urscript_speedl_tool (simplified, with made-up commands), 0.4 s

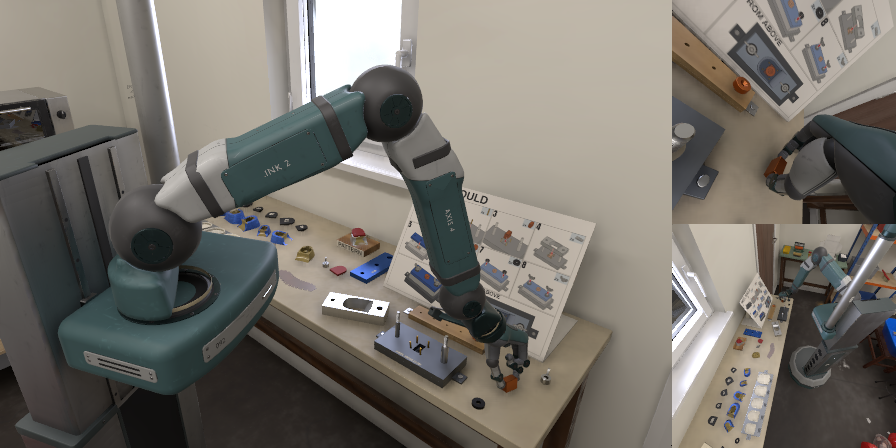R 318 657 693, 11 97 -19, 87 0 48, 13, tips 15 27 124, 16 66 126, 6 43 70. Base. Camera 682, -1 43 90, 100 2 0

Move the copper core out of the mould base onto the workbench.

speedl(in_tool([0.000, 0.000, 0.000, 0.00, 0.00, 0.00]), a=5)
rq_move(212)
set_thumb([0.000, -0.014, 0.001])
set_index([-0.001, 0.016, 0.002])
set_middle([0.000, 0.000, 0.000])
set_base([0.000, 0.000, 0.000])
